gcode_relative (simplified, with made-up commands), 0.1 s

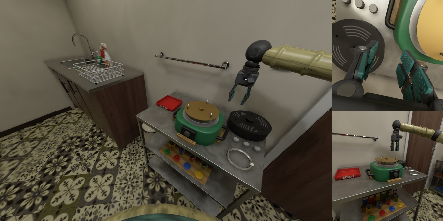R 714 -303 216, 0 0 -100, 51 86 0, 48. Camera 137 11 529, 79 11 -60, 14 -99 0

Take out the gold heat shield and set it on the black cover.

G91 G1 X-2.9 Y27.7 Z-0.2
